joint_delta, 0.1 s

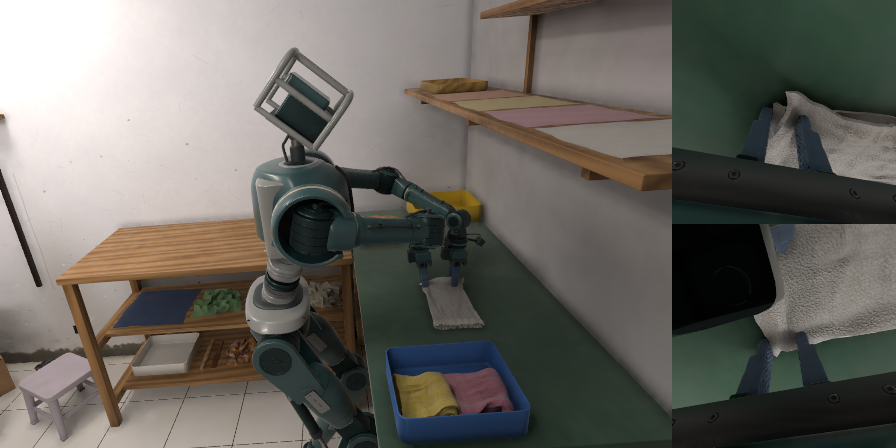R joints 76 -17 -106 64 -102 79 -89, 399 139 19, 7 -11 -99, -11 -99 10, 27. L joints 75 29 -97 79 88 -72 -136, 492 130 17, -9 -10 -99, -8 -99 11, 27. Torso joints 393. Base. Camera 54 -1073 723, 5 93 -36, 99 -8 -7

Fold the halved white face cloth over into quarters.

R499505497505498498500495 L497495499494500500499496 B500500500
